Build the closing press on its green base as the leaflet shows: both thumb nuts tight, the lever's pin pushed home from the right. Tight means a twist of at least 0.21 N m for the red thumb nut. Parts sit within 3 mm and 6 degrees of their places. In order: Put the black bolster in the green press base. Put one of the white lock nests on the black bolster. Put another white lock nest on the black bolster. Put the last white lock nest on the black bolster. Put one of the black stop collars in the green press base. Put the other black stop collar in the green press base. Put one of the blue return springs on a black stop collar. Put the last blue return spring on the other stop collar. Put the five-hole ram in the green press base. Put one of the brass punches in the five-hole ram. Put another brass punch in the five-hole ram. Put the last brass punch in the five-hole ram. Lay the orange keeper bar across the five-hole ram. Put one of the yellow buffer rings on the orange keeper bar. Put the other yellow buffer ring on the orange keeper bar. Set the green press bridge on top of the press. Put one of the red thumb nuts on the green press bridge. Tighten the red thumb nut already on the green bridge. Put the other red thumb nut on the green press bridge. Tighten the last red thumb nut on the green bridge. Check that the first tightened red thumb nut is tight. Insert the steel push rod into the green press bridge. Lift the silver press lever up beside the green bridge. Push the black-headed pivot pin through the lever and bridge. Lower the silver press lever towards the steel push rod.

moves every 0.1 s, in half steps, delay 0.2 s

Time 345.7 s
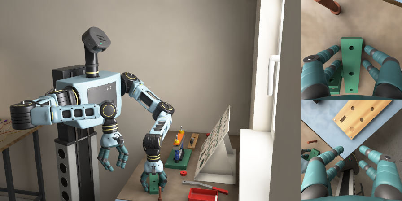C516 R463651554509598485416500446032t519476631i519524631m481524631r481476631e383598551 L501700600500600500400500500051t519534631i519467631m481466631r481533631e514636675

Lt500493499i500511498m500511498r500489498
Lt500484496i500526493m500525493r500475493
Lt500475490i500538483m500537483r500463483
L500484504t500475490i500537483m500537483r500462482
L502458508t500476491
R499498503 L512426523500502500500r500464483
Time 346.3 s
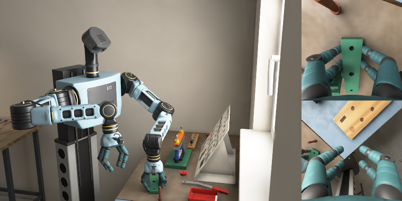C516 R464651554509599485416500446032t519476631i519524631m481524631r481476631e383598551 L501700600500600500400500500033t519525630i519475630m481475630r481525630e514636676

L526400550500504500500t500478492i500535484m500535484e544474542
L542382573500506500500r500465484
L550374589502510499500
L556370595502510499500
L557370597503510501500t500479493i500534485m500534485r500466485
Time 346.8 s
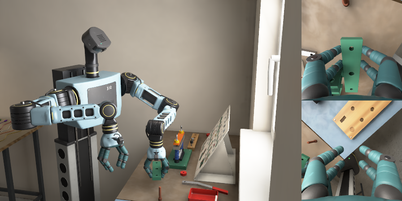C516 R464651554509599485416500446032t519476631i519524631m481524631r481476631e383598551 L505684608500600499400500502033t519524629i519475630m481475630r481525630e521632682

L558370599503510501500e550424584
L558370599504512500500i500533485m500533485e546408589
L560382608504512500500r500467485e537406598
L566404619504512500500t500480493i500533486e525418613
L574436631503512501500e511440630
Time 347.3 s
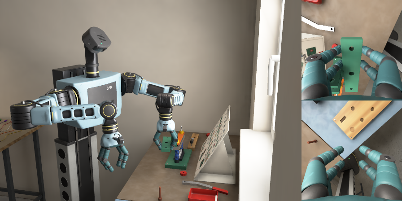C516 R464651554509599485416500446032t519476631i519524631m481524631r481476631e383598551 L517659627500600498401501510033t519524629i519475630m481475631r481525630e532620700

L581472638503512501500
L579500639503514501500
L575522632503514501500
L563528614503514501500
L550526589504510498500
